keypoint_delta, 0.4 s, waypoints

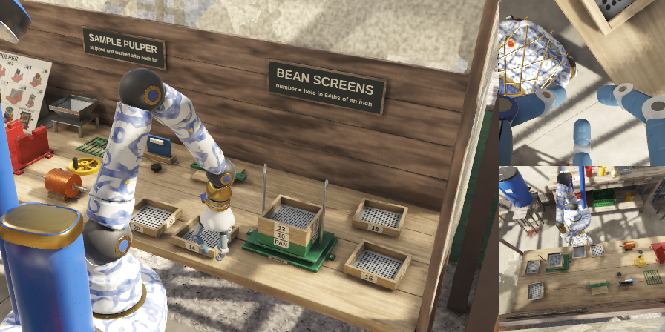R -67 973 1327, -6 100 5, 100 6 -6, 35, tips 0 -25 146, 21 13 146, -22 13 146. Base. Camera 1859, 1 47 88, 100 -3 0

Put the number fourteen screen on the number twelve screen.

R491513501467486521464498548t500500500i500500500m500500500 B500500500
